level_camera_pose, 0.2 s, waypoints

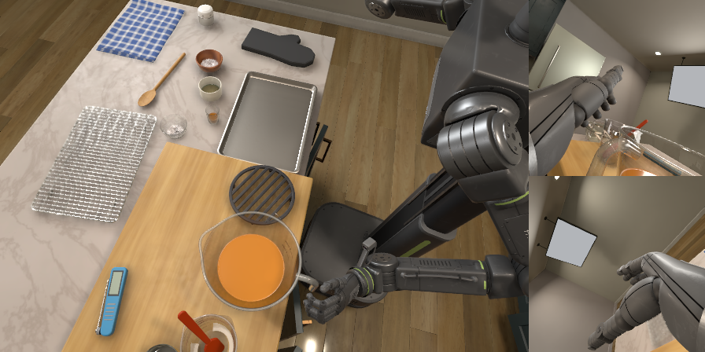R 46 295 772, -48 -17 -86, -88 13 47, 81, tips 13 -10 103, 18 89 104, 3 90 105, -11 90 102, -24 88 86. L 124 687 125, -98 10 15, 18 56 81, 0, tips 54 -80 67, 20 -68 88, 4 -71 93, -11 -65 89, -26 -58 77. Camera 881, 5 87 49, 100 -6 0
R512574443452483414412513547081t500500500i500500500m500500500r500500500l500500500 L531672281402510515518556581000t500500500i500500500m500500500r500500500l500500500

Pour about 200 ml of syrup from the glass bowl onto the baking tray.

L531675279400505505507541591000
